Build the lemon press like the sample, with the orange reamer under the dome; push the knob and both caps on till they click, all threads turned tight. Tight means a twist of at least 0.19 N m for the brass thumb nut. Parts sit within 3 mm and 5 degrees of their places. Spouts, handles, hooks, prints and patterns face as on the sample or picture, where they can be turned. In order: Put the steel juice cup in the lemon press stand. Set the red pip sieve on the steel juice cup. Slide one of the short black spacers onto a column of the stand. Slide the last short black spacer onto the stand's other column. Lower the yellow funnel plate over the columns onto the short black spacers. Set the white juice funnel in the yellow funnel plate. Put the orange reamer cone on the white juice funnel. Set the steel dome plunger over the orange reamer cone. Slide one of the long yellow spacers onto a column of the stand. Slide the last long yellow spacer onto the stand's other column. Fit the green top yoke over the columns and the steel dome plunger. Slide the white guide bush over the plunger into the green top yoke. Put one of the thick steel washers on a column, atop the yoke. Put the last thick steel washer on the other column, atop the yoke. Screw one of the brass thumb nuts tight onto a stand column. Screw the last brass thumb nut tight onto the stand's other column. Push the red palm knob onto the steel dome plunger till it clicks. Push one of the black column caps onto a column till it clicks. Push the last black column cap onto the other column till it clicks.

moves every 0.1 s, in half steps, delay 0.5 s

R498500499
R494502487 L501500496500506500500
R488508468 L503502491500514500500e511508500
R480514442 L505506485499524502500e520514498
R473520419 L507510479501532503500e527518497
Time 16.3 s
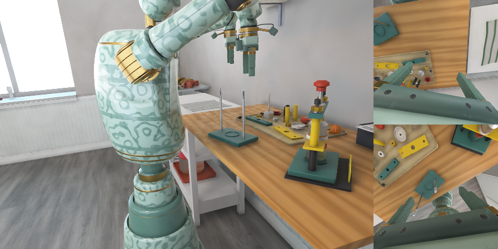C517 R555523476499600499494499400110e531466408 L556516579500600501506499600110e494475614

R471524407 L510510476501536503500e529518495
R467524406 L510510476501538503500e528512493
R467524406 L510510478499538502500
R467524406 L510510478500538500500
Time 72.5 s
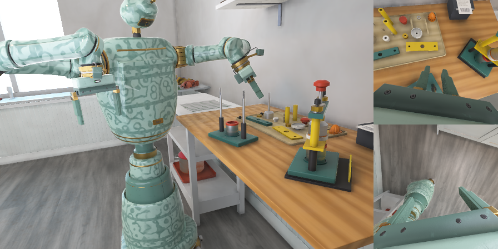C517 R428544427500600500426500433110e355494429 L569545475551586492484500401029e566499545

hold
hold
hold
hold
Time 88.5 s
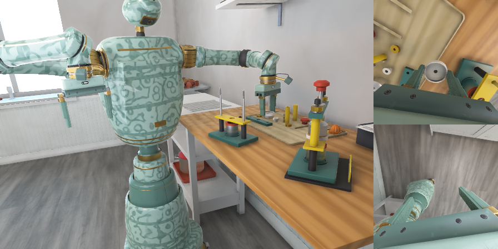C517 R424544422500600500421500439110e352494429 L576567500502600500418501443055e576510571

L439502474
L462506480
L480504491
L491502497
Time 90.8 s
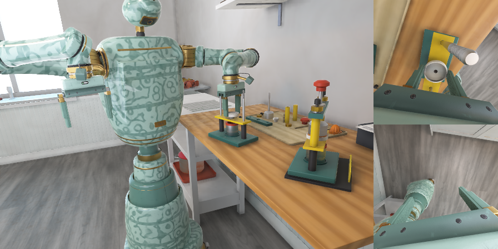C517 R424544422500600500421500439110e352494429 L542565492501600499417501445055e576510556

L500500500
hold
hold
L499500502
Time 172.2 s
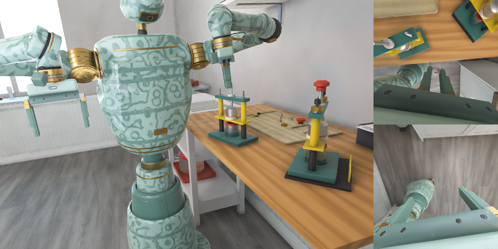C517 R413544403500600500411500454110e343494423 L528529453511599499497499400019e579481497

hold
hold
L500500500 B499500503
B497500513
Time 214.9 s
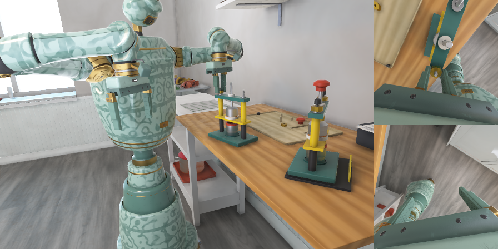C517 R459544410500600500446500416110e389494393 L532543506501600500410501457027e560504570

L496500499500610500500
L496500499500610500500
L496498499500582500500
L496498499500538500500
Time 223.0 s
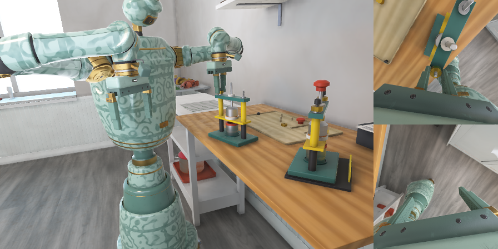C517 R459544410500600500446500416110e389494393 L533543506501600500414501448027e560501571

L499500502500610500500
L499500502500610500500
L499500502500600500500
L499500502500560500500
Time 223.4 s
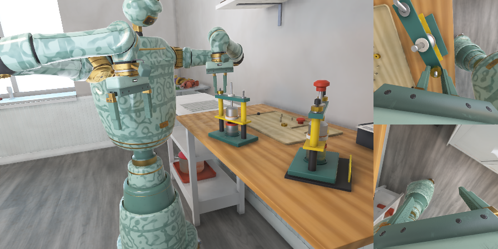C517 R459544410500600500446500416110e389494393 L533543506501600500404501528027e560509569

L499500502500520500500
hold
hold
L499500502500500500511
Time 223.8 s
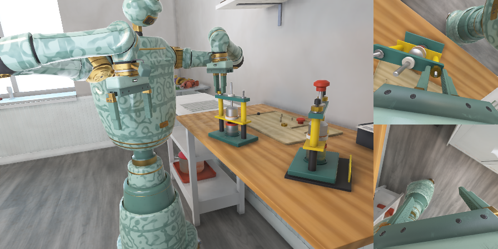C517 R459544410500600500446500416110e389494393 L532543506501600499454501589027e559514568

hold
hold
hold
L500500500500488500500
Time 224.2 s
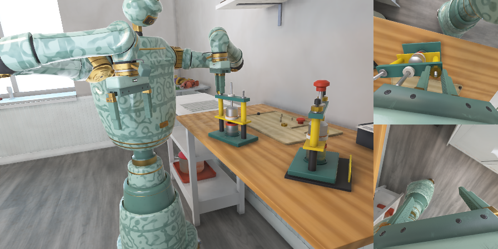C517 R459544410500600500446500416110e389494393 L532543506500600499470501595027e559514567

L500500500500450500500
L500500500500410500500
L498498499500392500500
L499498502499390502500e502466513
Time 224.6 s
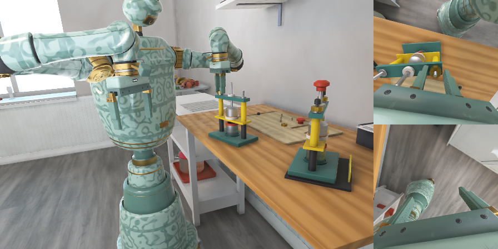C517 R459544410500600500446500416110e389494393 L532543506500600499470501596038e559514568

L499498502499390502500
L500498500500390500500
L500498500500390500500
L500498500500390500500
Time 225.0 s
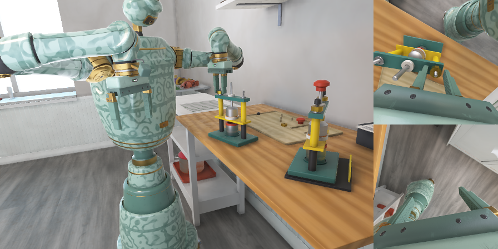C517 R459544410500600500446500416110e389494393 L533543506501600500431501573038e560508569

L499498502500390500500
L500500500498390499500
L500500500500390500500e496468505
L499498502500390500500
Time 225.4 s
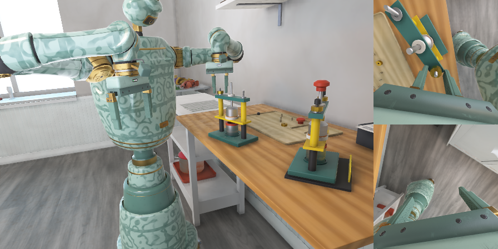C517 R459544410500600500446500416110e389494393 L533543506500600500400500499038e560500572

L497498501500390500500
L497498501500390500500
L500498500500390500500
L500500500500390500500
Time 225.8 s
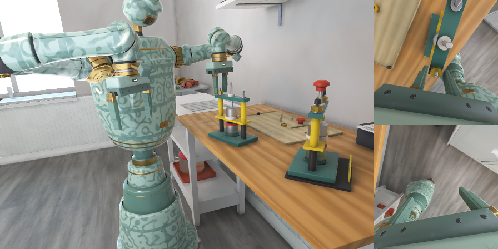C517 R459544410500600500446500416110e389494393 L533543506501600499433500426038e559492573

L500500500500390500500
L499498502500390500500
L499498502500390500500
L500498500499390502500
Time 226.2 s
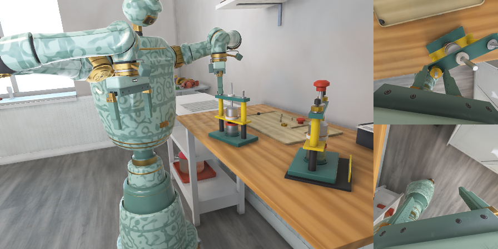C517 R459544410500600500446500416110e389494393 L533543506501600499508499400038e558484574

L500498500499390502500
L499498502500390500500
L497500501500390500500
L498500499500390500500
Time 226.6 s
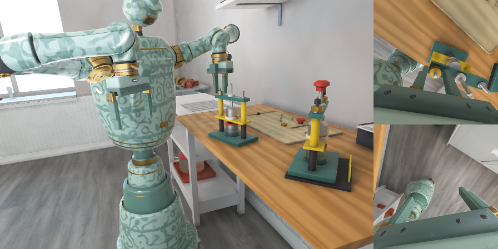C517 R459544410500600500446500416110e389494393 L533543506501600500579499438038e555476573

L500498500500390500500
L500498500500390500500
L499498502500390500500
L499498502498390499500e484478497
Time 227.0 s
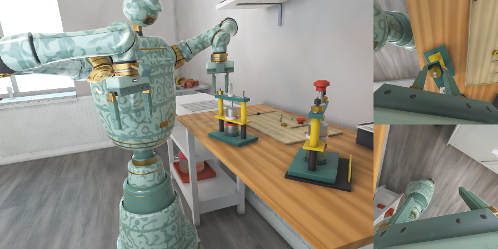C517 R459544410500600500446500416110e389494393 L533543506501600500599499516038e552468573

L500498500498390499500e494490500
L500500500499390502500e494492498
L500500500499390502500
L499500502500400500500
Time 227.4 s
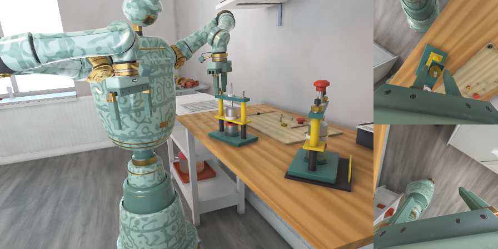C517 R459544410500600500446500416110e389494393 L533543506501600500556500583038e547459571

L500498500500440500500
L497498501500480500500
hold
hold
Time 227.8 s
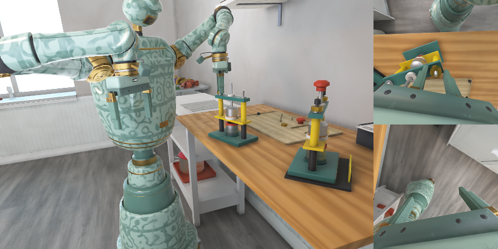C517 R459544410500600500446500416110e389494393 L533543506500600499477501597038e544456570

L500500500500502500462
hold
hold
hold
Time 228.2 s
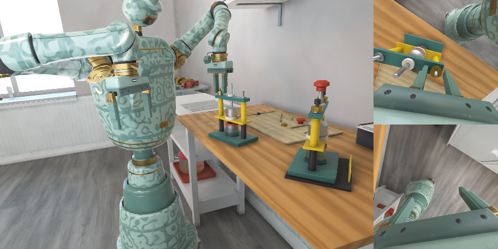C517 R459544410500600500446500416110e389494393 L533543506500600500443501582038e542453569

L500498500500510500500
L500498500500550500500
L500500500500590500500
L500500500500606500500
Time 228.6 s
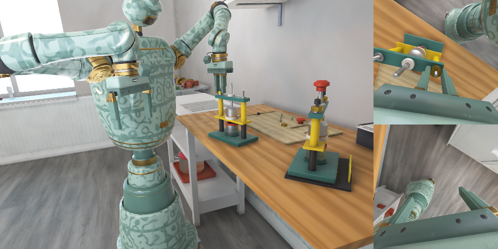C517 R459544410500600500446500416110e389494393 L533543506500600500443501582026e542453569

L499500502500610500500
L499500502500610500500
L499500502500610500500
L499500502500610500500
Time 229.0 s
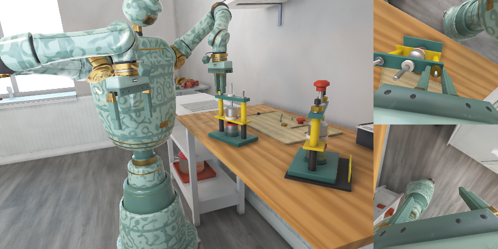C517 R459544410500600500446500416110e389494393 L533543506500600500466501594026e545457570

L499500502500610500500
L499500502500610500500
L499500502500610500500
L499500504500610500500
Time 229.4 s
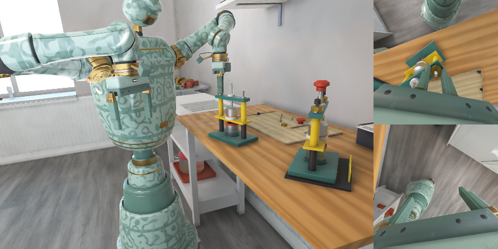C517 R459544410500600500446500416110e389494393 L533543506500600500545500589026e551466572

L501500504500612500500
L501500503500612500500
L501500503500610500500
L501500503500610500500
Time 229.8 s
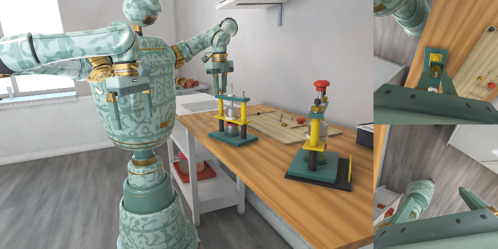C517 R459544410500600500446500416110e389494393 L533543505500600500596500528026e555475573

L501500503500610500500
L501500503500610500500
L501500503500610500500
L502500501500610500500
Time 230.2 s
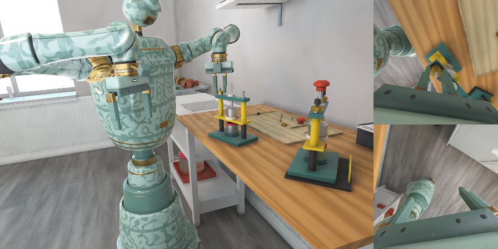C517 R459544410500600500446500416110e389494393 L532543505500600500586500448026e557483573

L502500501500610500500
L502500501500612500500
L502500501500612500500
L503500499500610500500
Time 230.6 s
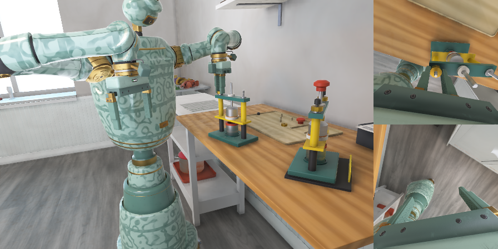C517 R459544410500600500446500416110e389494393 L532543506501600500521500402026e559490573

L503500499500610500500
L501500498500610500500e501544490
L501500498500610500500
L501500498498610499500
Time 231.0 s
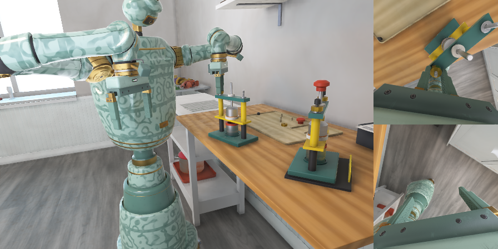C517 R459544410500600500446500416110e389494393 L532543506501600500442500418026e560498572

L501500498498612499500e498520493
L499500497498612499500e499508496
L499500497500610500500
L499500497500610500500
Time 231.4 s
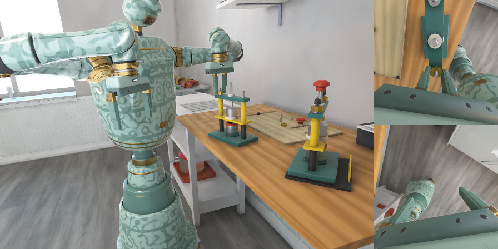C517 R459544410500600500446500416110e389494393 L533543506500600500401500486026e560506570

L499500497498600499500
L498500499498562499500
hold
L500500500500498500500
